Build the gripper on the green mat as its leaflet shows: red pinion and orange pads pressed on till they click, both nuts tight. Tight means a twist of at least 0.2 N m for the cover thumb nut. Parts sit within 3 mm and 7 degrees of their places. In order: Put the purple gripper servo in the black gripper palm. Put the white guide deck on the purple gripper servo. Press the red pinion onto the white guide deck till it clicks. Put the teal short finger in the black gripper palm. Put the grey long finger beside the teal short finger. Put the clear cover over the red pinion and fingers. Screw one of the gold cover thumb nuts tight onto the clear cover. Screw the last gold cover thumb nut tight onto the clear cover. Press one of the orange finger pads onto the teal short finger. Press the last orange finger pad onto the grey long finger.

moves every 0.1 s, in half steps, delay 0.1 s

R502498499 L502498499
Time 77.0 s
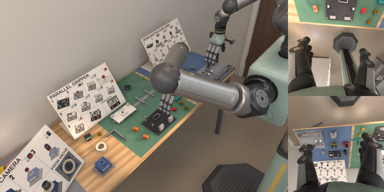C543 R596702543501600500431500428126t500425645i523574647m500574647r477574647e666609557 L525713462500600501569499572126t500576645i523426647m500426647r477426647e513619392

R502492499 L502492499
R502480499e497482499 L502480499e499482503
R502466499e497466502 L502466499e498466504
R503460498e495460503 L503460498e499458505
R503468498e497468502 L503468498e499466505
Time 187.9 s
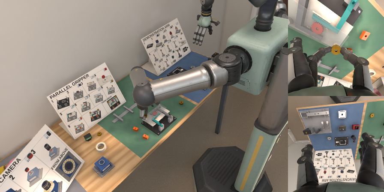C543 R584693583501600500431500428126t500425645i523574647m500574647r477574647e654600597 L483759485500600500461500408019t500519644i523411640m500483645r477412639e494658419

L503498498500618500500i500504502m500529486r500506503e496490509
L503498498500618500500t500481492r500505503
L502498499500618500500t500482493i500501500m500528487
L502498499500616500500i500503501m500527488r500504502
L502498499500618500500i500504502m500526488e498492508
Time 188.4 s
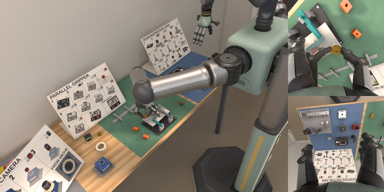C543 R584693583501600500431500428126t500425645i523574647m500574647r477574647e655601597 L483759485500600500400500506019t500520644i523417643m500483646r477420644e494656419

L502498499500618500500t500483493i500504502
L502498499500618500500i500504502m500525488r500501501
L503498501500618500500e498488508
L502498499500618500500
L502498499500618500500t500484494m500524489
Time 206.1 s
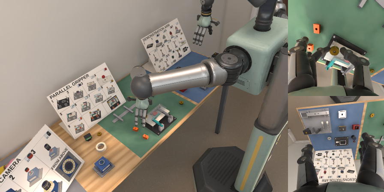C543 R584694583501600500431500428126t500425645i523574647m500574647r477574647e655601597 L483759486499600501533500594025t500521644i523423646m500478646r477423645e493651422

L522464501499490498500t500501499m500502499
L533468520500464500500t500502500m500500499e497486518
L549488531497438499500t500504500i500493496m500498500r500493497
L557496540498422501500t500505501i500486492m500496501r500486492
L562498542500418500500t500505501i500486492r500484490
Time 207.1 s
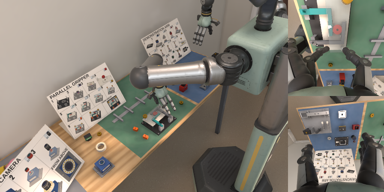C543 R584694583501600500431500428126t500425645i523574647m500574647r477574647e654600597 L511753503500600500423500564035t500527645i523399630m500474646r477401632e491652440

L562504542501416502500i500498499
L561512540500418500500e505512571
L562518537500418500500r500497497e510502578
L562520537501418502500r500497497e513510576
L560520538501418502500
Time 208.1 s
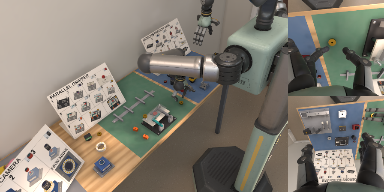C543 R584694583501600499431500428126t500425645i523574647m500574647r477574647e654600597 L541763524499600500426499433035t500527645i523398629m500474646r477398630e498660475

L512502504500484500500r500499499e504504511
L504500500502494499500
hold
L501500497500500500500
hold
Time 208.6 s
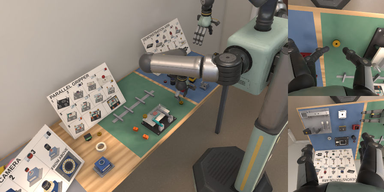C543 R584694583501600500431500428126t500425645i523574647m500574647r477574647e655601597 L542763525500600500431500427035t500527645i523398629m500474646r477397629e498661476

hold
hold
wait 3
L498498497
hold
hold
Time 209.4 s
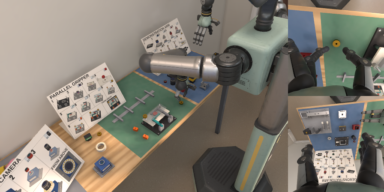C543 R584694583501600499431500428126t500425645i523574647m500574647r477574647e655601597 L542763525500600500431500428035t500527645i523398629m500474646r477397629e498661476

hold
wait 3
L502516499
L502532499
L502540499
L502538499
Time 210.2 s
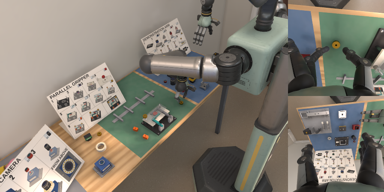C543 R584693583501600500431500428126t500425645i523574647m500574647r477574647e655601597 L542767525500600500431500428035t500527645i523398629m500474646r477397629e499663476

L501528497
L501516497
L501506497
hold
L501498497500498500500t500499500m500501500
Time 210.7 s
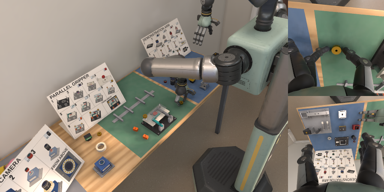C543 R584694583501600500431500428126t500425645i523574647m500574647r477574647e655601597 L542774525500600500431500428035t500527645i523398629m500474646r477397629e499668477

Lt500495500m500505500
Lt500492500m500508500
Lt500495500m500504500
Lt500492498i500501501m500513496r500502502
Lt500481492i500504503m500529486r500506505
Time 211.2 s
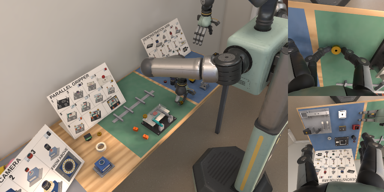C543 R584694583501600499431500428126t500425645i523574647m500574647r477574647e655601597 L542774525500600500432500427024t500522645i523398629m500480646r477397629e499668477

Lt500470485i500506505m500542474
Lt500469483i500506505m500542472r500506505
Lt500469483i500506505m500542472r500506505
Li500506505m500543472r500507505
Lt500470484i500507505r500507505
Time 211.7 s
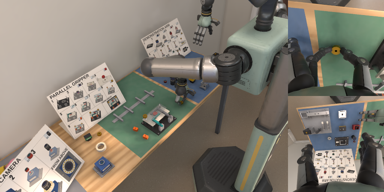C543 R584694583501600499431500428126t500425645i523574647m500574647r477574647e655601597 L542774525500600500432500427018t500519643i523405636m500483645r477405636e499668477

Lr500507504
Lr500507504
L500496500i500503502
L497480499500496500500r500506503
L492464495500490500500
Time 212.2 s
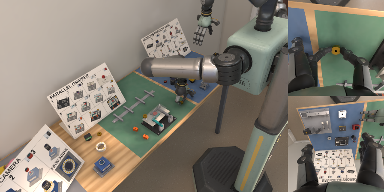C543 R584694583501600499431500428126t500425645i523574647m500574647r477574647e655601597 L542773525500600500432500427018t500519643i523412640m500483645r477415642e499667476

L477454488500470500500r500504502
L461454481500450500500r500504502
L450462474500436500500e478474448
L441470472501428502500
L439474472500424500500
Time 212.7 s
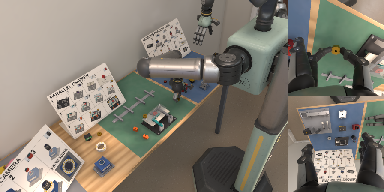C543 R584693583501600499431500428126t500425645i523574647m500574647r477574647e655601597 L532762521500600500468500405018t500519643i523413641m500483645r477421645e494661464

L440476473500424500500e486472450
L441476475498424501500e490466460
L442476474498424501500e492482456
L447478474501430502500e493490450
L451478476501436502500
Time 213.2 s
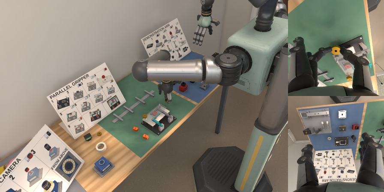C543 R584693583501600499431500428126t500425645i523574647m500574647r477574647e655601597 L517756514500600499533499406018t500519643i523413641m500483645r477422645e491656453

L458482481500448500500
L470488485498460501500
L483492491498476501500
L492494495501488502500
hold
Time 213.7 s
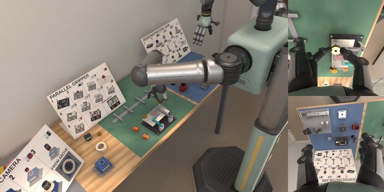C543 R584694583501600500431500428126t500425645i523574647m500574647r477574647e654600597 L506752509500600500571499430018t500519643i523413641m500483645r477422645e491654443

L502498499500498500500
L502498499
hold
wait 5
L503498501
hold
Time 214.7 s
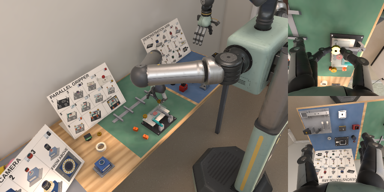C543 R584693583501600500431500428126t500425645i523574647m500574647r477574647e654600597 L506752509500600500572500431018t500519643i523413641m500483645r477422645e491654443

hold
hold
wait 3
L503508501
L503518501
L503518501
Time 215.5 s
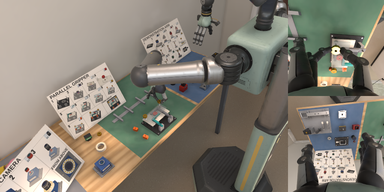C543 R584693583501600500431500428126t500425645i523574647m500574647r477574647e654600597 L506754510500600500572500431018t500519643i523413641m500483645r477422645e491655444

L503512501
hold
hold
hold
L502490499
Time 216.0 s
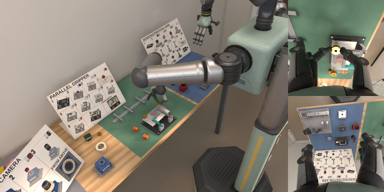C543 R584693583501600500431500428126t500425645i523574647m500574647r477574647e654600597 L507756510500600500572500431018t500519643i523413641m500483645r477422645e491656445

L502482499
L502482499
L502488499
hold
hold
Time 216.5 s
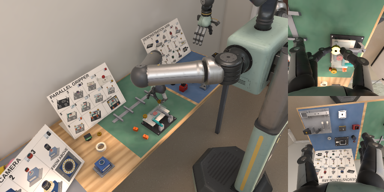C543 R584693583501600500431500428126t500425645i523574647m500574647r477574647e654600597 L507753510500600500572500431018t500519643i523413641m500483645r477422645e491655444

hold
hold
L502498499
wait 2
L502506499
L499514498
L501514497
L502508499
hold
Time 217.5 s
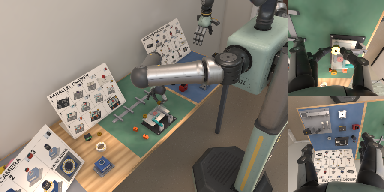C543 R584693583501600500431500428126t500425645i523574647m500574647r477574647e654600597 L506756509500600500572500431018t500519643i523413641m500483645r477422645e491656444

hold
hold
L502490499
L502482499
L502484499e499486503
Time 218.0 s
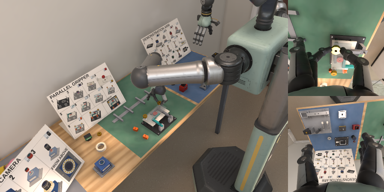C543 R584693583501600500431500428126t500425645i523574647m500574647r477574647e654600597 L506755510500600500572500431018t500519643i523413641m500483645r477422645e491656444

L502490499
hold
L502496499
hold
hold
hold
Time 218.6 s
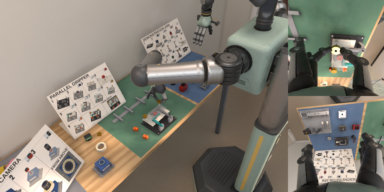C543 R584693583501600500431500428126t500425645i523574647m500574647r477574647e654600597 L506753510500600500572500431018t500519643i523413641m500483645r477422645e491654444

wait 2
L503506501
L505514501501502502500
L504514500
L503508501
hold
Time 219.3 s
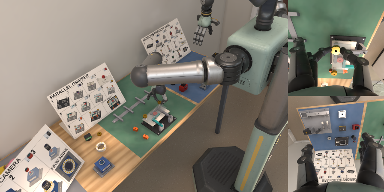C543 R584693583501600500431500428126t500425645i523574647m500574647r477574647e654600597 L507756510500600500572500430018t500519643i523413641m500483645r477422645e491656445

L501502497
hold
hold
hold
hold
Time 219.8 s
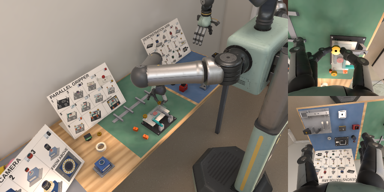C543 R584694583501600500431500428126t500425645i523574647m500574647r477574647e654600597 L507756510500600500572500430018t500519643i523413641m500483645r477422645e491656445

L503504501
L503508501
L502506499
hold
hold
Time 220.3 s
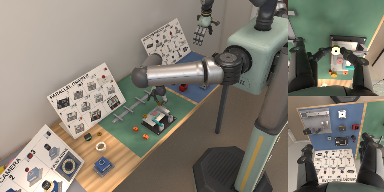C543 R584693583501600500431500428126t500425645i523574647m500574647r477574647e654600597 L507758510499600500572500430018t500519643i523413641m500483645r477422645e491657445

L503498501500548500500t500472486m500541474
L503498498499598498500t500475488m500538478r500501500e500486507
L502498496499616498500t500476489m500535480
L502498496499618498500t500478490m500534482
L502500496499616498500t500479491m500532483e499484510
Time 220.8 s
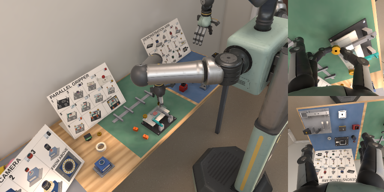C543 R584693583501600500431500428126t500425645i523574647m500574647r477574647e654600597 L507758509500600500499500400018t500519643i523413641m500483645r477423645e491654445

L502498496500616500500m500531484
L501498497500618500500t500480492m500530485
L501500497499616498500e501486509
L501500497499616498500t500481492m500529486
L501498497500608500500m500528486e502484511
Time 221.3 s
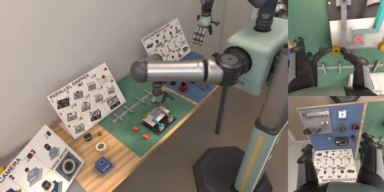C543 R584694583501600500431500428126t500425645i523574647m500574647r477574647e655601596 L507758509500600500410500456019t500519644i523413641m500483645r477423645e491650446

L501500497500570500500m500528487
hold
hold
hold
L502500499498546501500t500482493m500527488
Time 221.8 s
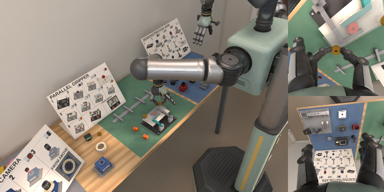C543 R584693583501600500431500428126t500425645i523574647m500574647r477574647e655601596 L506758509500600500401500486019t500519644i523413641m500483645r477423645e491648447

L501502497500594500500
L501502497500610500500
L499502498500610500500e499502503
L500502500500610500500m500526488
L500502500500608500500
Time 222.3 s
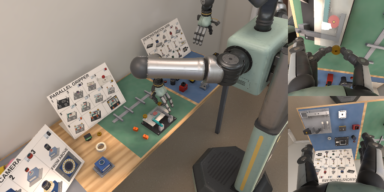C543 R584693583501600500431500428126t500425645i523574647m500574647r477574647e654600597 L506758509500600500433500574019t500520644i523413641m500483645r477423645e491647448

L502502499500608500500e500504504
L502502499499610498500t500483493
L500502500499610498500e500508504
L502502499500612500500
L502502499500610500500
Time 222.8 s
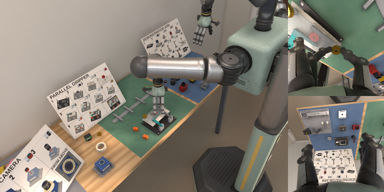C543 R584694583501600499431500428126t500425645i523574647m500574647r477574647e655601597 L506758509500600500531500595019t500520644i523413641m500483645r477423645e491647449

L502502499500608500500e500504504
L502502499499610498500e498512497
L502502499499610498500
L502502499499610498500
L503502498500602500500
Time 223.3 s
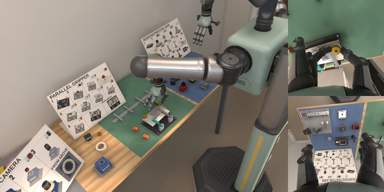C543 R584693583501600500431500428126t500425645i523574647m500574647r477574647e655601597 L506758510500600500598500522019t500520644i523413641m500483645r477423645e491646450

L503502498500564500500
hold
hold
hold
L501502497502500499500t500491497m500514495
Lt500500499m500501500
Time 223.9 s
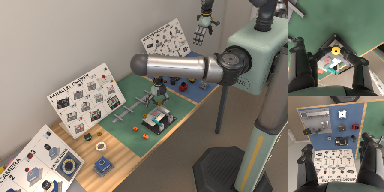C543 R584693583501600500431500428126t500425645i523574647m500574647r477574647e655601597 L506758510499600500600501494019t500519644i523413641m500483645r477423645e491645450

Lt500501500m500499500
hold
Lt500501500
Lm500499500
Lt500503500m500498500
L502500499
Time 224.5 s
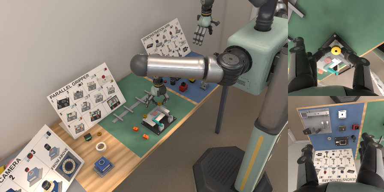C543 R584693583501600500431500428126t500425645i523574647m500574647r477574647e655601597 L506758510500600500600500493023t500522644i523413641m500480646r477423645e491645450

L502498499500472500500e500496504
L501494497500424500500i500494496m500498500r500490495
L502492496501394502500t500501501i500492494r500484491
L502494496499384503500t500501501m500498501r500484490
L502498499500384500500t500501501i500496497r500485490
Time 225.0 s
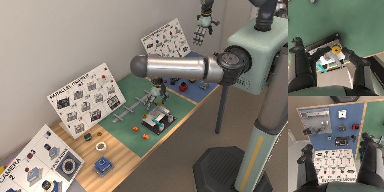C543 R584693583501600500431500428126t500425645i523574647m500574647r477574647e655600597 L506758509500600500586500551029t500524644i523408638m500478646r477412640e491647448

L501500502500382500500i500489491r500489492e499514498
L502500499501382502500t500501500
L503498501501384502500i500493494r500496497
L503498498500382500500i500496496
L502498499500382500500i500496497
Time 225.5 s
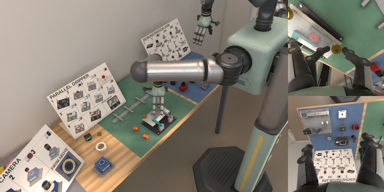C543 R584693583501600500431500428126t500425645i523574647m500574647r477574647e655601597 L506758509500600501492499600031t500526645i523400632m500476647r477398630e491652445

L500498500499382503500e500514500
L500498500499382503500
L502498499500382500500i500499499
L503500498500384500500e500510496
L502498499501382502500
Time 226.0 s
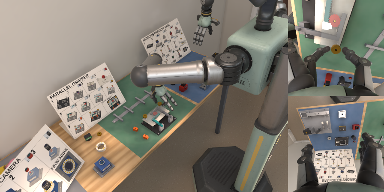C543 R584694583501600500431500428126t500425645i523574647m500574647r477574647e654600597 L506758509500600500411500546032t500526645i523397629m500476647r477397629e491656444

L502498499501382502500
L502498499500384500500
L502500499500382500500e501498509
L502500499501382502500e500488512
L502498499501382502500
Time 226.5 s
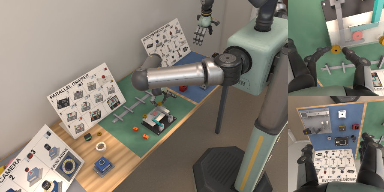C543 R584693583501600500431500428126t500425645i523574647m500574647r477574647e654600597 L506758509500600500428500431032t500526645i523397629m500476647r477397629e491657444

L503498498500384500500e501510502
L502498499500384500500e500492507
L502498499500382500500
L502498499501384502500
L502500499501382502500t500497500m500504500e501510497
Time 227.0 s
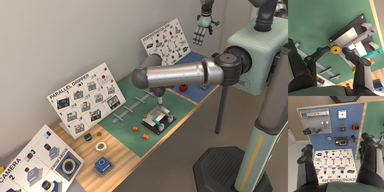C543 R584694583501600500431500428126t500425645i523574647m500574647r477574647e655601596 L506758509500600500531500405032t500526645i523397629m500476647r477397629e491659443

L502502499500382500500t500496500m500505500
L502502499500410500500t500496500m500505500
L503502498500458500500t500496500
L502498499501516502500t500498499m500505498
L502500499500574500500t500492497i500504504m500516494r500503502
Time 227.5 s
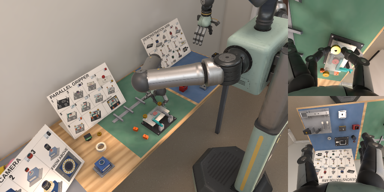C543 R584694583501600500431500428126t500425645i523574647m500574647r477574647e654600597 L506758509500600500586500450024t500522645i523397629m500480647r477397629e491661443

L502500499500608500500t500486495i500506505m500525489r500506505e499486510
L502498499500616500500t500483493i500506505m500528486r500506505
L503498498500618500500t500483493i500506505m500528486r500506505
L503498498499616498500t500482493i500506505m500528487r500506505e500488507
L502498496499618498500t500483494i500507505m500527488r500507505
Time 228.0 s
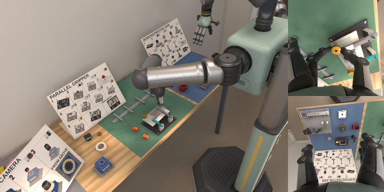C543 R584693583501600500431500428126t500425645i523574647m500574647r477574647e655600597 L506758509500600500502500400019t500520644i523404635m500483646r477405635e491657444

L501498497500618500500r500507505e500482507
L502498499500618500500
L502498499500616500500t500486495i500504502m500525489r500504502
L501498497500616500500t500487495i500505503m500523490r500502501e499482510
L501498497500620500500t500488495i500505503m500521491r500502501
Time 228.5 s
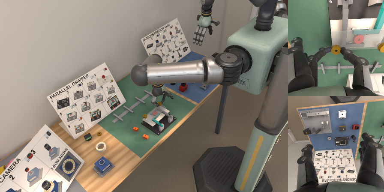C543 R584694583501600500431500428126t500425645i523574647m500574647r477574647e654600597 L506758509500600501411500455019t500520644i523413641m500483646r477413641e491653446

L501498497500618500500t500488496i500505503r500504502
L501500495497618499500t500489496m500520492e500484512
L500500488497618502500i500502501
L497500483497618502500r500503501
L489500478497618502500t500494498m500516494r500503501e502478511
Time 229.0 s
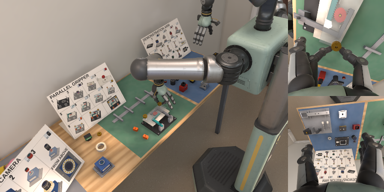C543 R585694584501600499431500428126t500425645i523574647m500574647r477574647e655600597 L508758512501600502420500560013t500515643i523418644m500485646r477417643e491649449

L482500478498620504500t500506503i500479485m500496501r500480486e501482506
L482500485499618503500t500506503i500480486m500493502e501500502
L480500491498616501500t500505502i500484488m500494501r500484489
L491502496500616500500m500498500r500493494e500500500
L499500498500618500500t500499500e500506500
